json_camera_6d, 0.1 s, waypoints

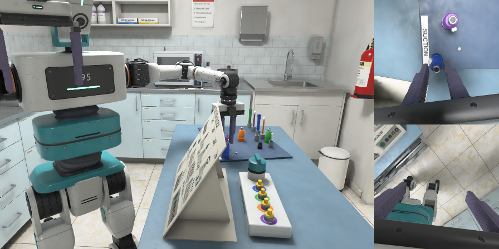R -310 -93 592, -1 95 30, -78 18 -59, 128. L 168 71 1150, -1 96 30, 96 -8 27, 34. Base. Camera 495, 1 -95 -30
{"right": {"position": [-0.310, -0.093, 0.592], "rotation": [0.620, 0.238, -0.748, -0.785, 0.179, -0.593], "gripper": 0.128}, "left": {"position": [0.168, 0.071, 1.150], "rotation": [-0.281, -0.285, 0.916, 0.960, -0.077, 0.271], "gripper": 0.034}, "base": [0.000, 0.000, 0.000]}

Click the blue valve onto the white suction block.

{"right": {"position": [-0.311, -0.093, 0.591], "rotation": [0.619, 0.238, -0.748, -0.785, 0.179, -0.593], "gripper": 0.128}, "left": {"position": [0.168, 0.073, 1.151], "rotation": [-0.281, -0.285, 0.916, 0.960, -0.077, 0.271], "gripper": 0.034}, "base": [0.000, 0.000, -0.001]}
